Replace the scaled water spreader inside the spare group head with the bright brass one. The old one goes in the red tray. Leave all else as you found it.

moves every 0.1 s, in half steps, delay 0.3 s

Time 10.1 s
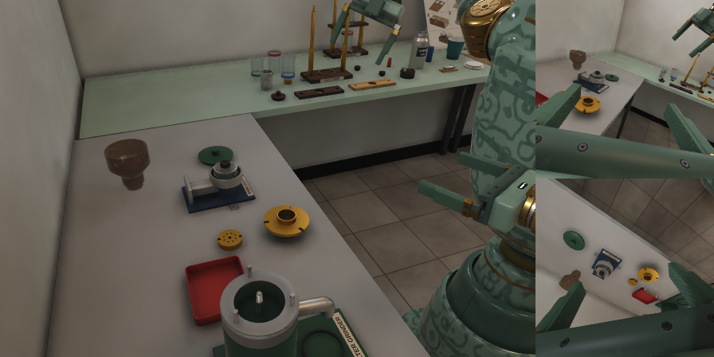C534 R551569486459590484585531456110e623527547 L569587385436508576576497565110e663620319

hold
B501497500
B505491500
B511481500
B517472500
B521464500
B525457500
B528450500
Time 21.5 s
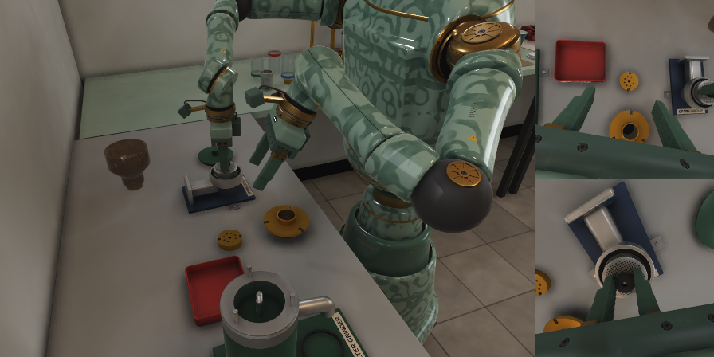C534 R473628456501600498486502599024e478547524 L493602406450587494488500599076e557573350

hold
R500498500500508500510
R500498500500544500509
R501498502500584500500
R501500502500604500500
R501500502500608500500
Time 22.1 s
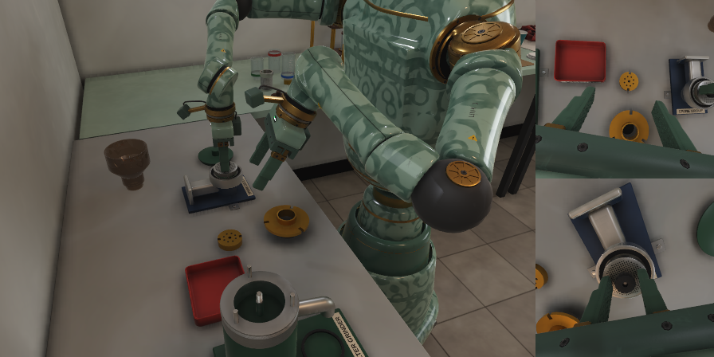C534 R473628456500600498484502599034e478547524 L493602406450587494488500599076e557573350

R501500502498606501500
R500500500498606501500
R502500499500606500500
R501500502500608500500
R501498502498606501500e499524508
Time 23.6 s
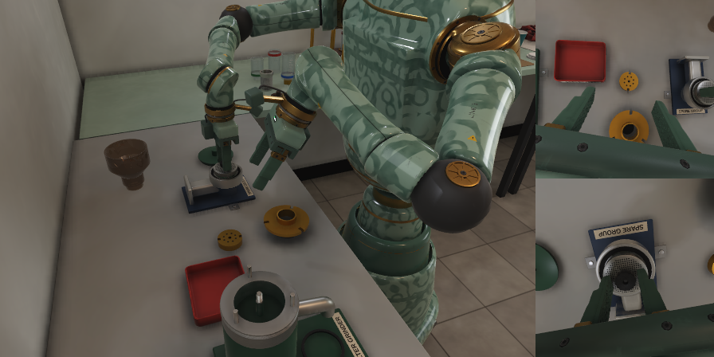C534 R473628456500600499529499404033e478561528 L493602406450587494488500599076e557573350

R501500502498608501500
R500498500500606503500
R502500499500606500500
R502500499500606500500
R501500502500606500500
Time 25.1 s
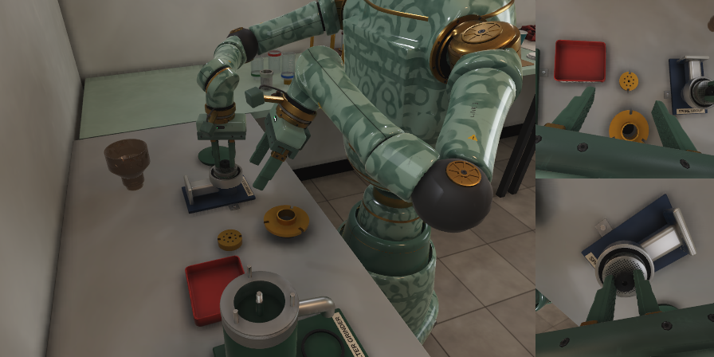C534 R473628456501600499400501490024e481576529 L493602406450587494488500599076e557573350

R498500501501390502500
R498500501501390502500
R498500501500388500500
R498500501500390500500
R500500500501390502500
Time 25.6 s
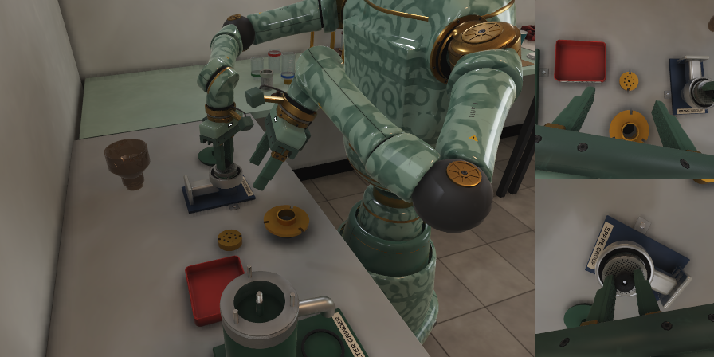C534 R473628456501600499458499409024e479568529 L493602406450587494488500599076e557573350

R500500500501388502500
R500500500501388502500
R500500500501390502500
R500500500501388502500
R500500500501388502500
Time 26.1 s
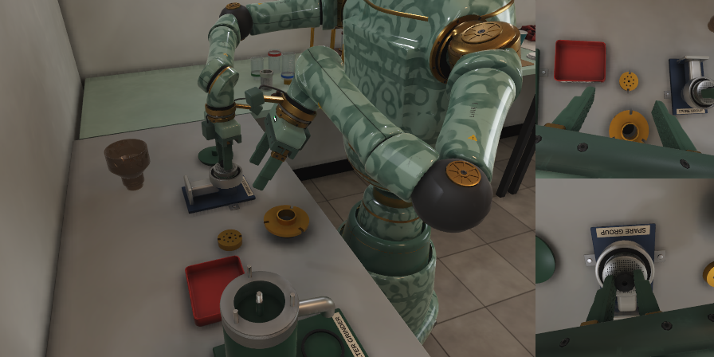C534 R473628456501600498549498413024e478560528 L493602406450587494488500599076e557573350

R500500500501390502500
R500500500501390502500e500486493
R500500500501388502500
R500500500501388502500
R500500500500390500500
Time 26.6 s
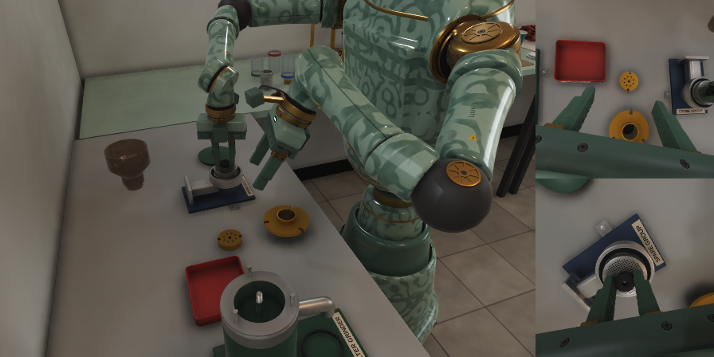C534 R473628456501600498600499498024e478554527 L493602406450587494488500599076e557573350

R500500500502390499500
R500500500503390500500
R500500500501388502500
R500500500500388500500
R500500500502398499500
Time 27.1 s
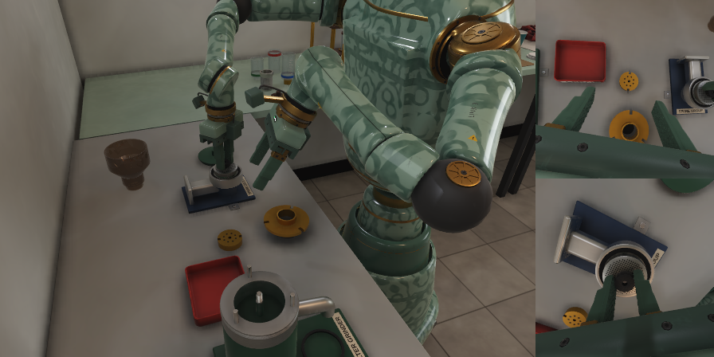C534 R474628456501600498544501590024e478549525 L493602406450587494488500599076e557573350

R500500500503436500500
R500500500501476502500
hold
hold
R500500500500548500510
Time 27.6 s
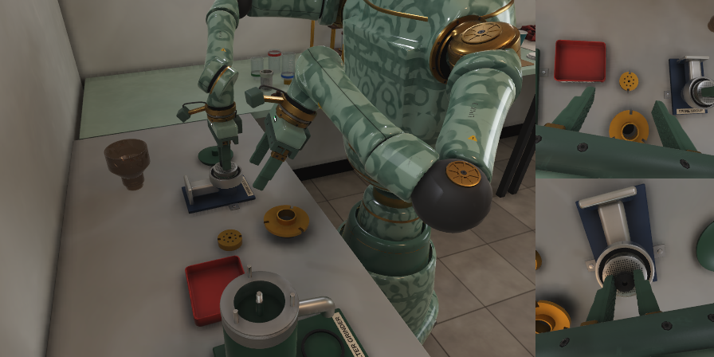C534 R474628456501600499465501594024e478546524 L493602406450587494488500599076e557573350

R500500500500594500509
R500500500500608500500
R500498500498608501500
R501498502498610501500e498520511
R503500500500608500500
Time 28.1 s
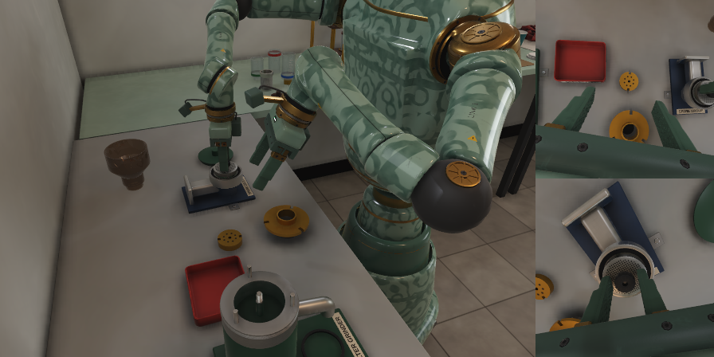C534 R473628456501600499508501600033e478547524 L493602406450587494488500599076e557573350

R501500502500610500500
R500500500500610500500
R500498500498610501500
R501500502498610501500
R501500502500610500500
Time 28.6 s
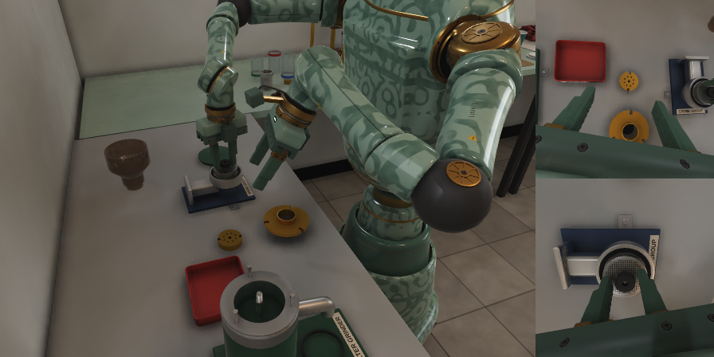C534 R473628456501600499589500545033e478551526 L493602406450587494488500599076e557573350

R502500499500610500500
R500500500500608500500
R500500500500610500500
R500498500500610503500
R501498502501608502500
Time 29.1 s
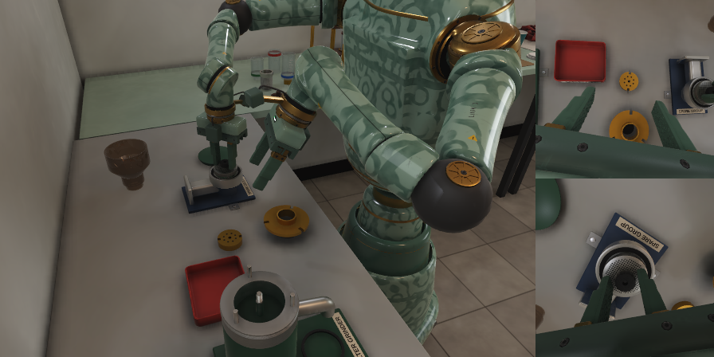C534 R473628456501600499585499447033e478556527 L493602406450587494488500599076e557573350

R501500502500610500500
R502500499498610501500
R502500499498610501500
R503500500500608500500e505534504
R501500502500608500500
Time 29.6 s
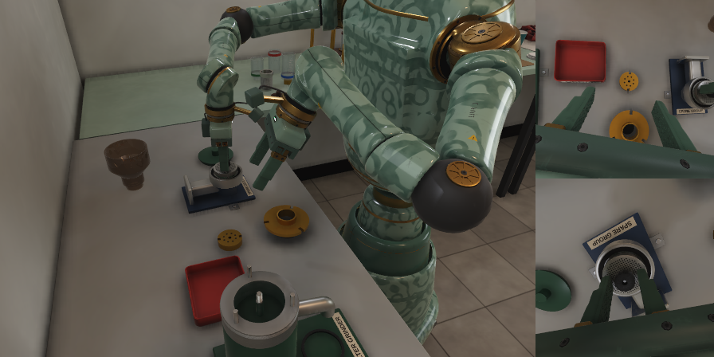C534 R473628456500600499497499400033e478562528 L493602406450587494488500599076e557573350

R500498500500608500500
R500498500500610500500
R502500499498610501500
R503500500498608501500
R501500502500602500486
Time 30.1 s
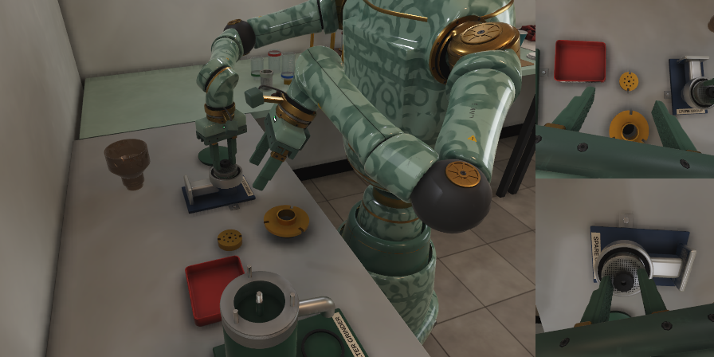C534 R473628456501600499413500451033e480570529 L493602406450587494488500599076e557573350

R500500500500568500500
R500498500500522500500
R500498500500462500500
R500498500500414500500
R500498500500390500493
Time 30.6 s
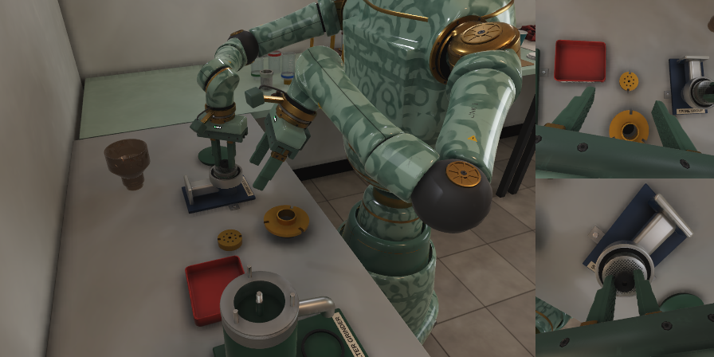C534 R473628456501600499404501528024e482577529 L493602406450587494488500599076e557573350

R500498500500388500504
R500498500501388502500
R500498500501390502500
R500498500500390500500
R500498500500390500500
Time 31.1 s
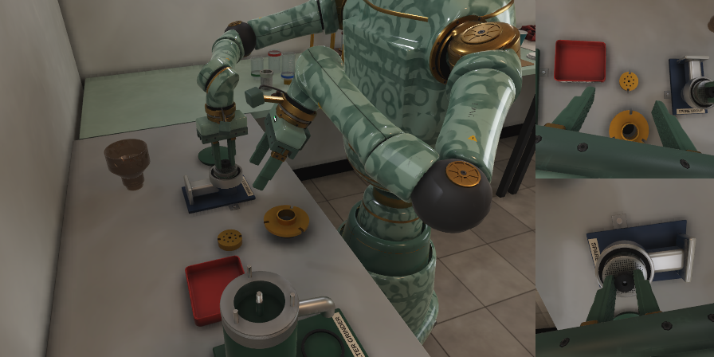C534 R473628456501600498414500449024e480572529 L493602406450587494488500599076e557573350

R500498500501390502500
R500498500501388502500
R500498500500388500500
R500498500502390499500
R500498500501390502500
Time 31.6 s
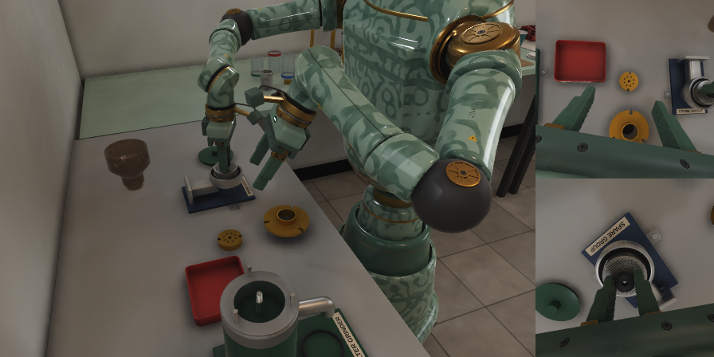C534 R473628456500600498501498400024e478564529 L493602406450587494488500599076e557573350

R500498500501390502500
R500498500501388502500
R500498500501388502500
R500498500501388502500e501486494
R500498500501390502500
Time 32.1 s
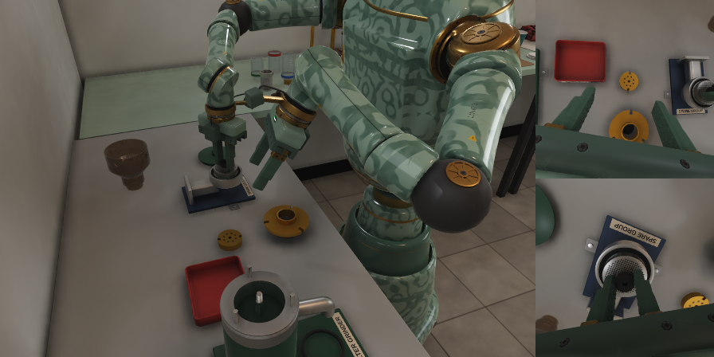C534 R473628456501600498587499450024e478557527 L493602406450587494488500599076e557573350

R500498500501390502500
R500498500501388502500
R500498500502390499500
R500498500502390499500
R500498500501390502500
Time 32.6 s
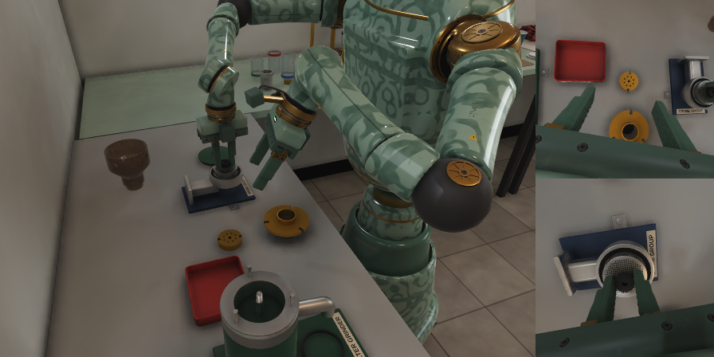C534 R474628456500600499591500541024e478552526 L493602406450587494488500599076e557573350

R500498500501390502500
R500498500502388499500
R500498500503396500500
R500498500501434502500
hold
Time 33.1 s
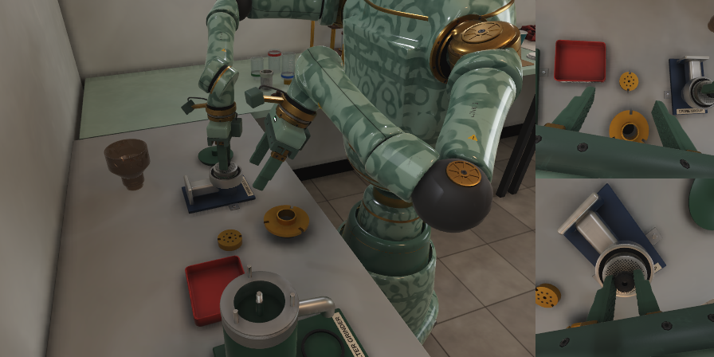C534 R474628456500600498501502600024e478547524 L493602406450587494488500599076e557573350

hold
hold
R500498500500546500510
R500498500500592500509
R500498500500608500500
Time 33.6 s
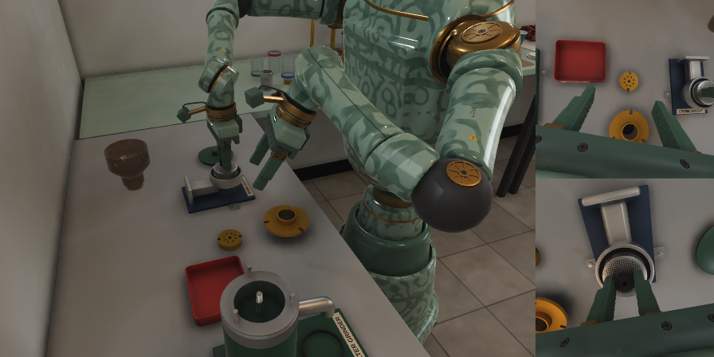C534 R474628456500600499462502593024e478545524 L493602406450587494488500599076e557573350

R501500502500610500500
R501500502500610500500
R500500500498610501500
R500500500498610501500
R501498502500610500500e499524508
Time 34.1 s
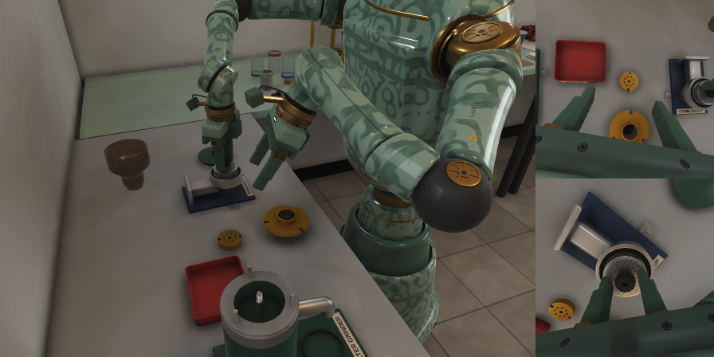C534 R473628456501600499545501589033e478548524 L493602406450587494488500599076e557573350

R501500502500610500500
R500500500498610501500
R502500499498610501500
R503498500500610500500
R501498502500610500500
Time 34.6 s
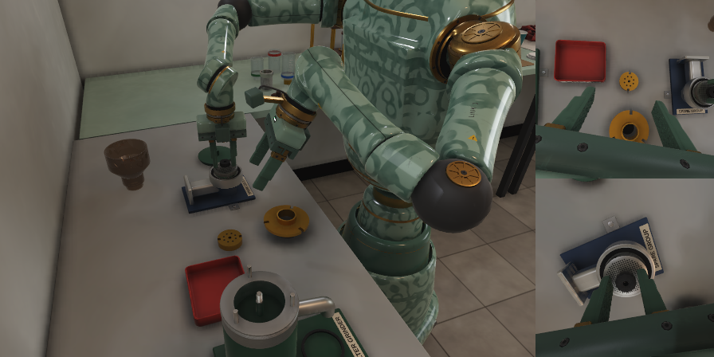C534 R473628456501600499600499507033e478553526 L493602406450587494488500599076e557573350

R500500500500610500500
R500500500500610500500
R501500502500610500500
R501500502498610501500
R502500499498610501500
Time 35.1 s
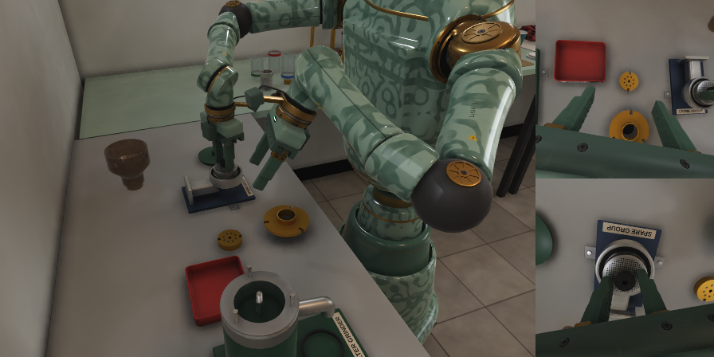C534 R473628456501600499557499418033e478559528 L493602406450587494488500599076e557573350

R502498499500610500500
R500498500500610500500
R500500500500610500500
R501500502500610500500
R503500500500610500500
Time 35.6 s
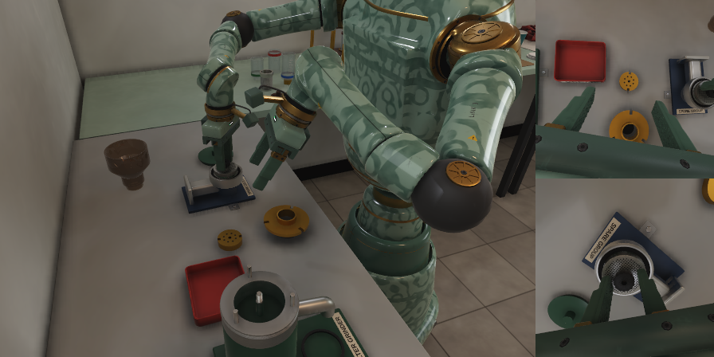C534 R473628456501600498468499405033e479565529 L493602406450587494488500599076e557573350

R503500500500610500500
R502500499500610500500
R500498500500602500486
R500498500500566500500
R498498501501522502500
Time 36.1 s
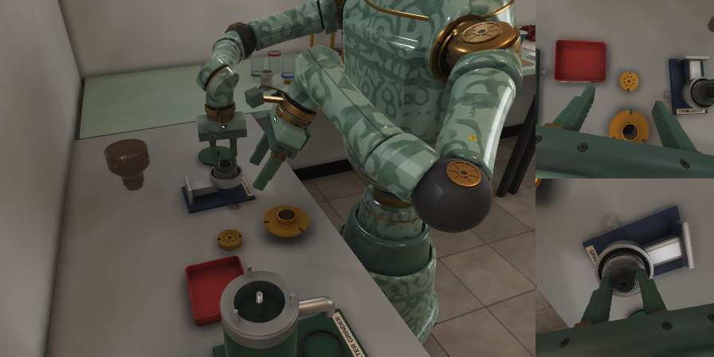C534 R473628456501600499400500490033e480572529 L493602406450587494488500599076e557573350

R500498500501462502500
R500498500500414500493
R498498501500392500504
R498498501500388500500
R498498501500388500500
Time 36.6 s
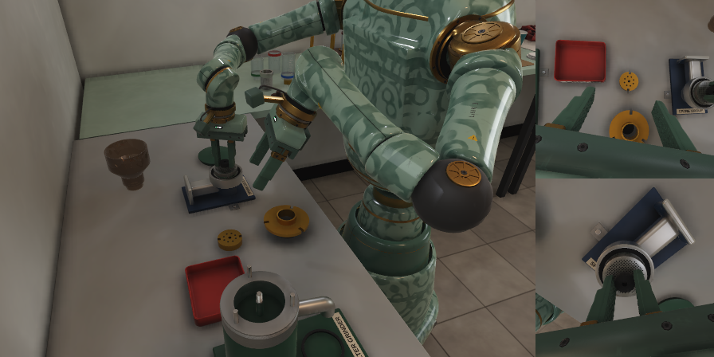C534 R473628456501600499400501509024e481575529 L493602406450587494488500599076e557573350

R498498501500388500500
R498498501501388502500
R498498501501388502500e496478498
R498498501501388502500
R498498501500386500500
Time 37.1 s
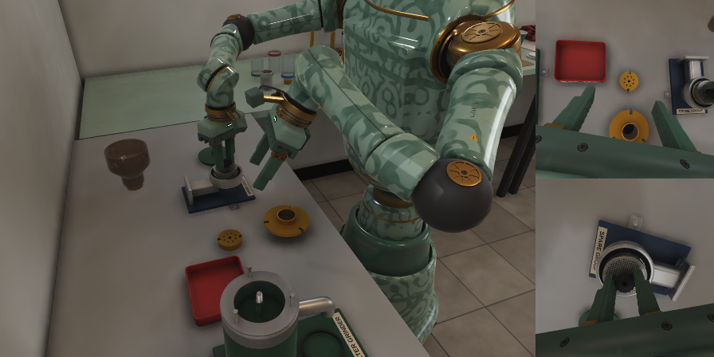C534 R473628456501600499442499419024e479567529 L493602406450587494488500599076e557573350

R497498500500386500500
R497498500501388502500
R497498500501388502500
R497498500501388502500
R497498500501388502500
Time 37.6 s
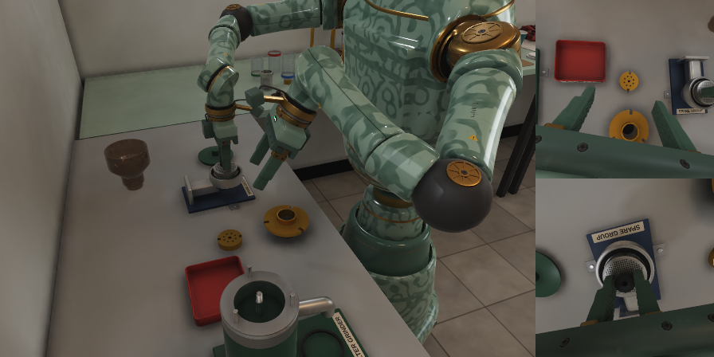C534 R473628456501600499541498409024e478561528 L493602406450587494488500599076e557573350

R499498498501388502500
R499498498500388500500
R499498498500386500500
R499498498500388500500
R500498500500388500500
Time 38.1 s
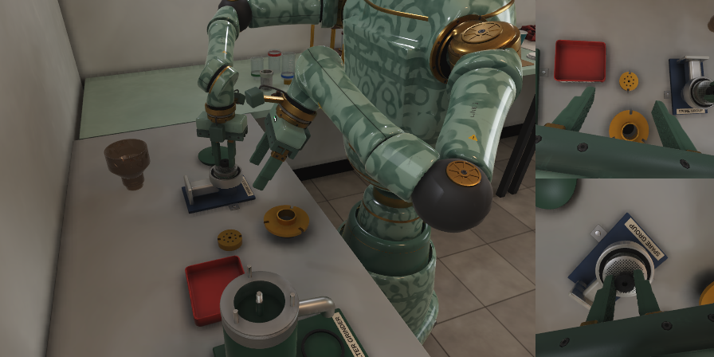C534 R474628456501600499598499478024e478554527 L493602406450587494488500599076e557573350

R500498500500388500500
R500498500501386502500
R500498500501388502500
R502498499500390500500
R502498499502390499500
